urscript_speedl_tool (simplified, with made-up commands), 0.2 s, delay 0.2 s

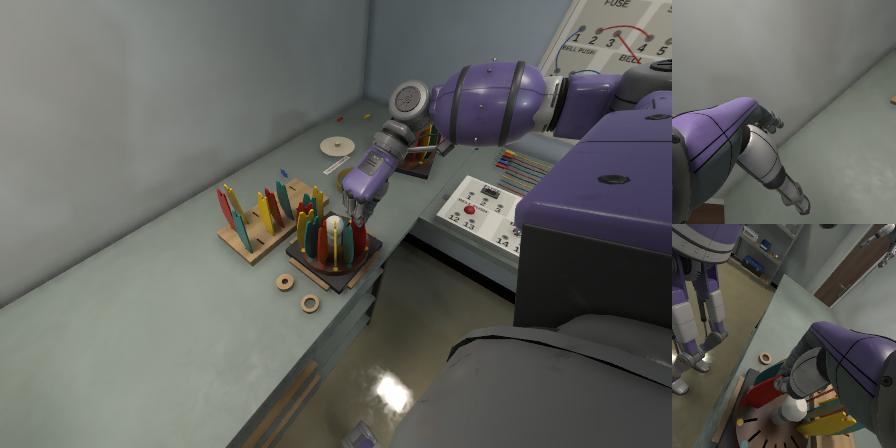R 52 389 345, -8 99 -6, -72 -10 -68, 0, tips 15 41 124, 16 53 125, 7 45 63, -10 43 56. L -462 147 45, 0 100 0, 65 0 -76, 96, tips 15 12 123, 21 -106 124, 4 -106 125, -13 -107 122. Base. Head -41 49. Camera 559, 0 76 65, 100 0 0

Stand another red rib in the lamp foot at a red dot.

right: speedl(in_tool([0.001, 0.004, -0.009, 0.00, 0.00, 0.00]), a=5)
right: rq_move(255)
right: set_thumb([-0.017, -0.108, 0.045])
right: set_index([-0.021, 0.106, 0.050])
right: set_middle([0.000, 0.000, 0.000])
right: set_ring([0.000, 0.000, 0.000])
left: speedl(in_tool([0.000, 0.000, 0.000, 0.00, 0.00, 0.00]), a=5)
left: rq_move(0)
left: set_thumb([0.000, 0.000, 0.000])
left: set_index([0.000, 0.000, 0.000])
left: set_middle([0.000, 0.000, 0.000])
left: set_ring([0.000, 0.000, 0.000])
set_base([0.000, 0.000, 0.00])
set_head([0.00, 0.00])
